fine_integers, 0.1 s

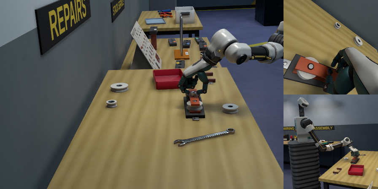R 524 -348 51, 0 1 -100, 54 -84 -1, 12, tips 17 28 106, 17 67 108, 6 43 74, -10 41 66, -21 40 59. Base. Camera 1541 541 534, -62 -71 -33, -75 66 -4
52383,-34755,5128,-30060,-8910,7,1242,1705,2752,10633,1738,6682,10777,620,4307,7400,-963,4062,6610,-2121,3993,5874,0,0,0

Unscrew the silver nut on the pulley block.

52345,-34501,5047,-31378,-1101,106,1303,1757,2660,10659,1689,6742,10725,619,4314,7417,-967,3987,6617,-2134,3890,5963,6,-2,2
